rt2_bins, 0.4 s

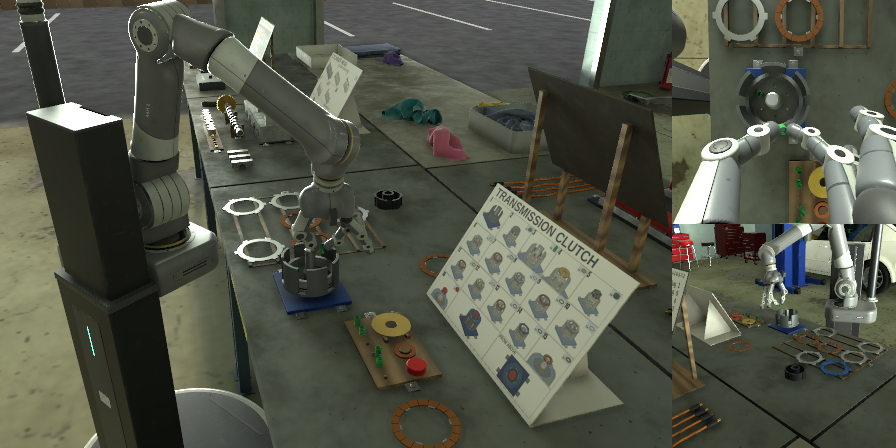R 220 -365 999, 20 26 -94, 80 -60 0, 7, tips 0 -18 175, 30 95 176, 0 13 178, -30 98 175. Base. Camera -611 -1086 1601, 69 57 -45, 64 -77 0

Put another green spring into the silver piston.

0 149 179 129 129 127 137 255 128 128 128 128 128 128 128 128 128 128 128 128 128 128 128
